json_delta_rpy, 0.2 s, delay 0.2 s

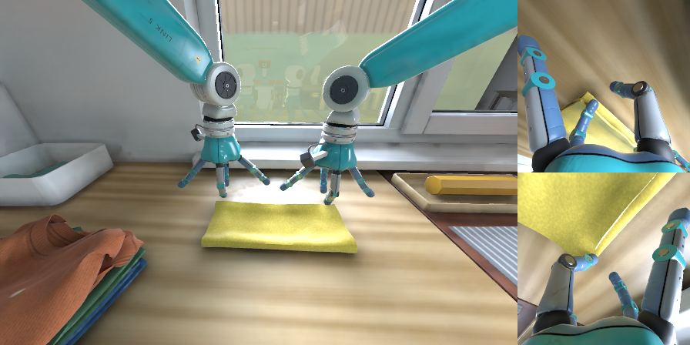R 500 -150 26, -4 0 -100, 99 -11 -4, 28, tips 0 -21 123, 95 0 110, 0 20 123, -92 0 112. L 519 78 31, -3 1 -100, 100 6 -3, 28, tips 0 21 123, 95 0 110, 0 -20 123, -96 0 108. Base. Head 0 30. Camera 168 0 274, 87 0 -50, 0 -100 0

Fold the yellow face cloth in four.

{"right": {"position": {"x": 3.0, "y": -0.5, "z": 0.2}, "rotation": {"roll": 0.0, "pitch": -0.8, "yaw": 0.3}}, "left": {"position": {"x": 3.2, "y": 0.7, "z": 0.3}, "rotation": {"roll": 0.0, "pitch": -0.8, "yaw": -0.3}}}
